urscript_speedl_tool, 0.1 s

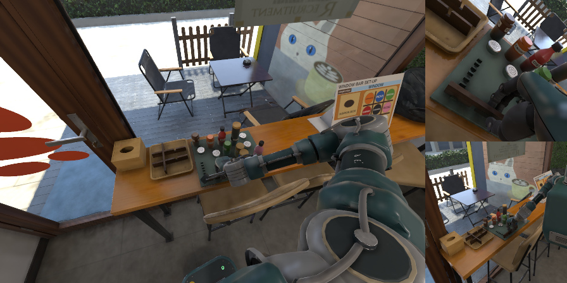R 36 639 341, 0 100 -1, -26 1 97, 10, tips 15 34 124, 24 59 125, 6 59 125, -10 40 66, -21 39 59. Base. Head -25 50. Camera 1614, 0 77 64, 100 0 0

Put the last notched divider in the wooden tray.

speedl(in_tool([0.000, 0.000, 0.000, 0.00, 0.00, 0.00]), a=5)
rq_move(241)
set_thumb([0.001, 0.011, 0.000])
set_index([0.000, 0.000, 0.000])
set_middle([0.000, 0.000, 0.000])
set_ring([0.000, 0.000, 0.000])
set_little([0.000, 0.000, 0.000])
set_base([0.000, 0.000, 0.00])
set_head([0.00, 0.00])
